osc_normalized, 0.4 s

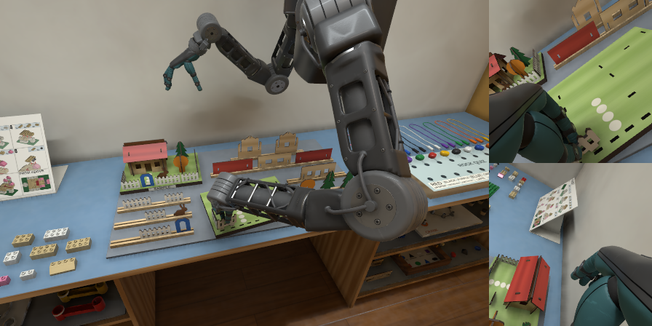R 459 -160 356, 0 0 -100, 100 0 0, 96, tips 15 -12 123, 21 106 124, 4 106 125, -13 107 122. L 258 200 77, -3 0 -100, -37 93 1, 0, tips 16 -41 124, 21 -56 125, 5 -53 123, -10 -40 67. Base. Camera 149 807 705, 7 -82 -57, -100 -9 0

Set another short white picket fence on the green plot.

[0.000, 0.000, 0.000, 0.000, 0.000, 0.000, -1.00, 0.000, 0.000, 0.000, 0.000, 0.000, 0.000, 0.000, 0.000, 0.000, 0.000, 0.000, 0.000, 0.001, 0.002, -0.011, 0.000, -0.001, -0.042, 1.00, 0.000, 0.000, 0.000, 0.000, 0.000, 0.000, 0.000, 0.000, 0.000, 0.000, 0.000, 0.000, 0.000, 0.000, 0.000]
